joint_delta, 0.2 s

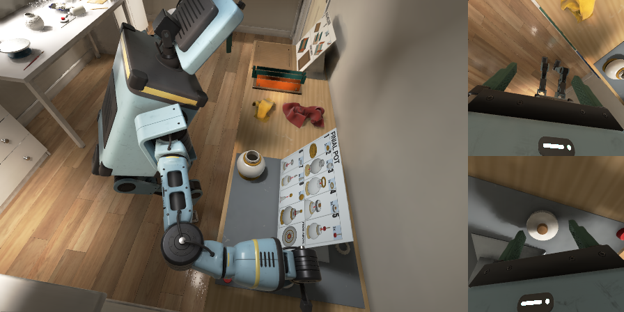R joints 127 104 -102 82 -90 82 -111, 297 -722 49, 0 0 -100, -100 1 0, 87. L joints 146 38 -69 108 121 -116 81, 398 171 369, 0 0 -100, 0 -100 0, 110. Torso joints 327. Base. Camera 68 -738 853, 25 53 -81, 93 -36 5

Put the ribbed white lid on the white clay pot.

R491487484493507477505500 B500500500
